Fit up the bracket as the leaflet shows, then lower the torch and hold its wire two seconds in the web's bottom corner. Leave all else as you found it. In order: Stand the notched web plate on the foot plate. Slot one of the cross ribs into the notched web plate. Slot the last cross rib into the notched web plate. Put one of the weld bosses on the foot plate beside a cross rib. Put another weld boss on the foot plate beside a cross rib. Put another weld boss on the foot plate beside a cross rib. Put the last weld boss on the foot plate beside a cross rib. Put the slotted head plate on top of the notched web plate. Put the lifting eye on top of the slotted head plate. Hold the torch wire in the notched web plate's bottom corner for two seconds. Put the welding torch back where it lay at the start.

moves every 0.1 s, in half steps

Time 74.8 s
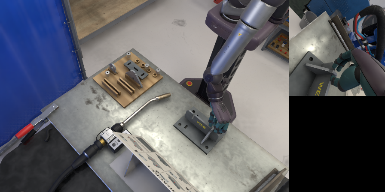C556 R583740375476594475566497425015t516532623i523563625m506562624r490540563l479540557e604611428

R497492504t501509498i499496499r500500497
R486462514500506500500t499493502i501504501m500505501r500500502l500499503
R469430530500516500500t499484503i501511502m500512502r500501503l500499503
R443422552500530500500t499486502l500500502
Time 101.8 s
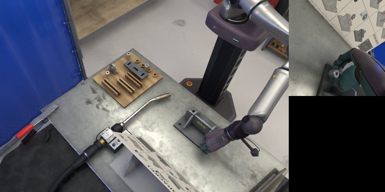C556 R578756359489594532413506451016t515528624i523559625m506559625r490543556l478541551e656669423

hold
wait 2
R499502504t500506499i500497499m500498499
R499504504t500501500i500499500m500499500
Rt500498500i500502500m500502500
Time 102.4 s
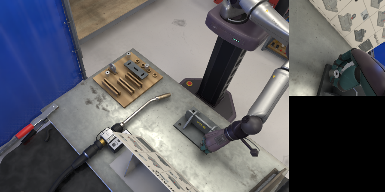C556 R578756359489594532413506451017t515527624i524559625m506559625r490543556l478541551e656669423

Rt500496500i500504500m500504500
R502500502t500495500i500509500m500509500r500499502l500499501
Rt500497500i500510500r500498504l500499503
Rt500501500i500510500r500497505
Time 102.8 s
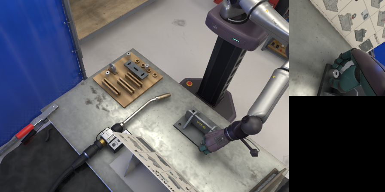C556 R578757360489594532413506451027t515523625i523564625m506566625r490542557l478541552e656670423

Rr500499506l501499505
R497474504t500502500i500503501
R497430506i500498501r500500504l500500503
R483396518500502500500t500501500i500497500l500500502e516436504
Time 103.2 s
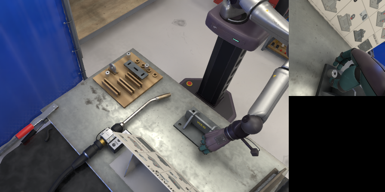C556 R578754360489594533413506451031t515524625i523572626m506569625r490541564l478540557e657667423

R457390540500506500500i500497500
R430410564502508500500t500495500i500504500m500505500r500500501
R407434581502510502500t500495500l501500501
R397454591504512503500
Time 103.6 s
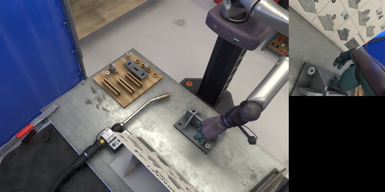C556 R571740365490594533412506454034t515522625i523572626m506571625r490540566l478539558e657656423

R392466597504512503500i500501500e468466487
R390476598504512503500
R388480600504512503500
R388486600501512504500
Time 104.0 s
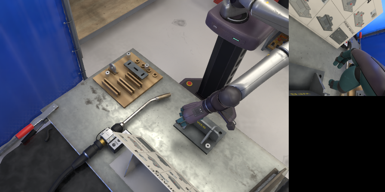C556 R551734382491593536408506461039t515520625i524574626m506573625r490540566l479539559e650650420

R390488600501512504500
R390492600501512504500e430482479
R390494598504512503500e420488478
R388496598504512503500e414492479
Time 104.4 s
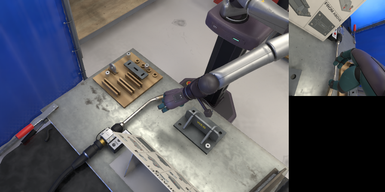C556 R533733398492592537406505467039t515520625i524574626m506573625r490540566l479539559e639646417

R388498600504512503500
R388500600503512505500
R388502600501512504500
R390504600503512505500
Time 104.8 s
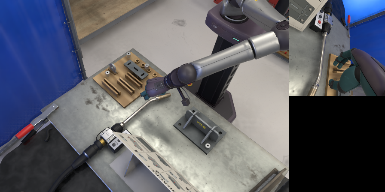C556 R517733411493592540404504473039t515520625i524574626m506573625r490540566l479539559e623644414

R390506600502512502500e389498499
R390506600504512503500
R388508598502512502500
R388512598503512505500
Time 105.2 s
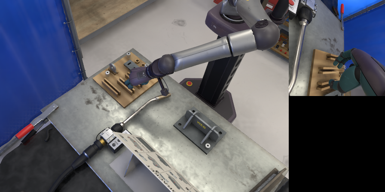C556 R497734429495591542402503480039t515520625i524574626m506573625r490540566l479539559e605644414

R388514600503512505500
R390516600503512505500
R390518598501512504500e386534531
R390524598501510504500e387542537
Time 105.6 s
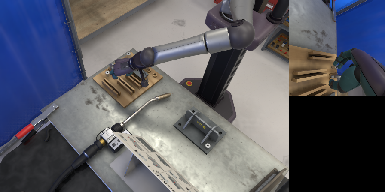C556 R479737444496590544401502487039t515520625i524574626m506573625r490540566l479539559e586647418

R392532597502510502500
R406538585502510502500
R431544564
R460540538
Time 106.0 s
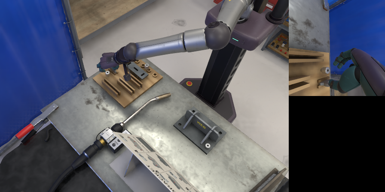C556 R463742458498589545400501493039t515520625i524574626m506573625r490540566l479539559e570655424

R481526519500502502500
hold
hold
R502500502
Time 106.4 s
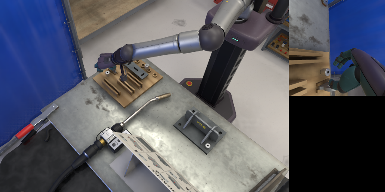C556 R461746460497589545400500493039t515520625i524574626m506573625r490540566l479539559e567658426

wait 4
R502498500
hold
hold
R502520500t500504499i500498499m500498499
R502538500t501509499i500495499m500496499r500500498l500500499
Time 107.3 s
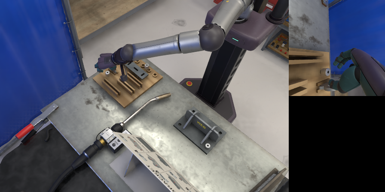C556 R461746460497589545400500493038t515520625i524574626m506573625r490540566l479539559e567658426

R502548500t500503500i500498500m500499500r500500499l500499500
R502540502t500505499i500498500m500498500r500500499l500500499
R502526502t499502500i500496500m500496500r500500501l500500501
R502514502i500496500m500496500
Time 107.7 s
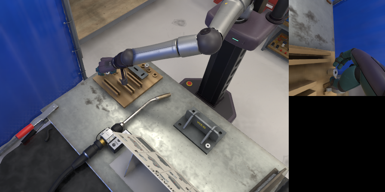C556 R461753460497589545400500493027t515527624i524569625m506569625r490540565l479539559e566664426

Rt500501501i500496501m500496501
Rt500502500i500496500m500496500
Rt500503500i500495500m500495500
Rt500504500i500494500m500495500
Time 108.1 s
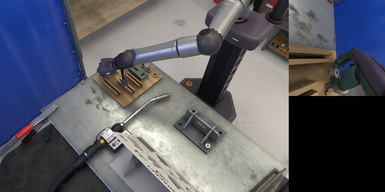C556 R461754460497589545400500493021t515529624i524565625m506565625r490540566l479539559e566664426

Rt500501500i500497500m500495500
Rt500502499i500499499m500499499
Rt501507498i499498498m500498498r500500498l500500499
Rt501512497i499496499m500497498r500500497l501500497
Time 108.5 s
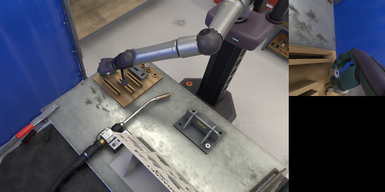C556 R461754460497589545400500493018t515529624i524562625m506562625r490540565l479539559e566664426

Ri499495499m500496498r500500497
Rm500495498r500500497l501501497
Ri499494498r500500497
Rr500500497l500500498
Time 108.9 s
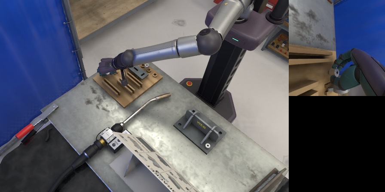C556 R461754460497589545400500493016t515531624i523562625m506562625r490540561l479540555e566664426

R500492502r500500497l500500498
R500478502
R518460491500494500500r500501497l500501498
R549442473500488500500
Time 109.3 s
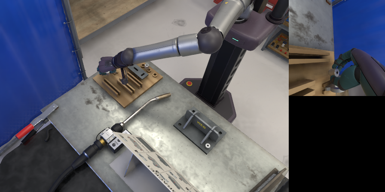C556 R462751459497589545400500492016t515531624i523562625m506562625r490541558l479541553e567662426

R582434452500478500500
R606438439500474500500r499501499l500501499
R617448433500470500500
R622458432500470500500
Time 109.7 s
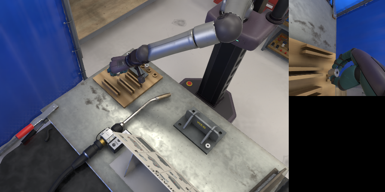C556 R478741450490589544402500478016t515531624i523562625m506562625r490542557l478542552e578643422

R624462430500470500500r500502499l500500499
R624466430500470498500
R626470430500468498500
R624472430500468498500
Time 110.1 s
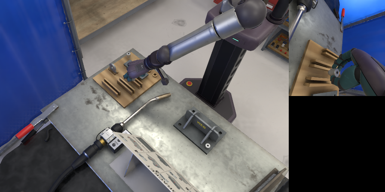C556 R498736438482589541408500461016t515531624i523562625m506562625r490543556l478542551e591627422

R624474430500468500500
R624476430500470500500
R626478430500470500500e595452513
R626480430500470498500e595458516
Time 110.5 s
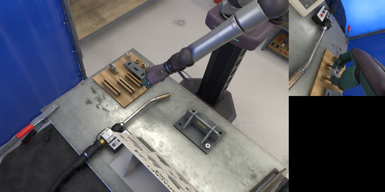C556 R515732428476589538415499448016t515531624i523562625m506562625r490543556l478542551e607618424

R624482430500468498500e596464519
R624484430500468498500
R624486430500468500500
R626488430500468500500
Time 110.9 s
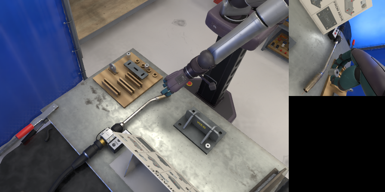C556 R537729414469589533427500432016t515531624i523562625m506562625r490543556l478542551e623613427

R626490430500468500500
R624492430500468500500
R624496430500468500500
R626500430500468500500
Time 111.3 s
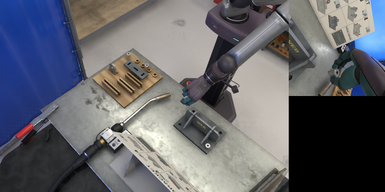C556 R557728402463589527440500420016t515531624i523562625m506562625r490543556l478542551e641613431

R626504430498468498500
R626508430498468498500
R624516430498468498500
R622522430500470500500
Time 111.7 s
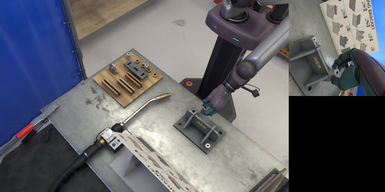C556 R577730390460589520455500411016t515531624i523562625m506562625r490543556l478542551e655616437

R619536433500470500500
R613552436500472500500
R595568450500476500500
R566580464500482500500
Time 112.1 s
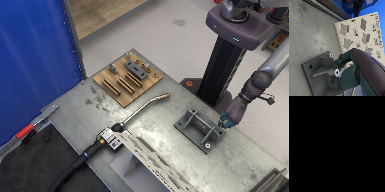C556 R593737381457589515468500405016t515531624i523562625m506562625r490543556l478542551e667625439

R540576480
R518558491
R506540499
R502528502
